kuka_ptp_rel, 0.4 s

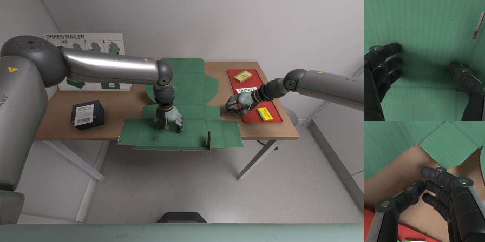R joints 91 53 -113 86 -35 20 66, 642 -239 842, 27 54 -80, 36 71 60, 0, tips 0 -7 145, 23 4 146, 0 7 148, -23 2 146. L joints 98 15 -115 89 -66 7 72, 546 59 820, 3 -1 -100, 3 100 -1, 75, tips 0 47 145, 23 -45 146, 0 -45 147, -23 -45 147. Torso joints 687. Base. Head 0 52. Camera 126 -1 1407, 61 0 -79, 0 -100 0

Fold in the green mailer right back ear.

R: PTP_REL {A1 -4.87, A2 -4.77, A3 3.74, A4 -7.87, A5 4.34, A6 2.81, A7 1.60}
R: GRIP(0.2)
L: PTP_REL {A1 0.03, A2 0.04, A3 0.02, A4 0.14, A5 -0.02, A6 -0.06, A7 0.09}
L: GRIP(76.1)
L: SET_index({index_x 0.0, index_y -1.2, index_z 0.6})
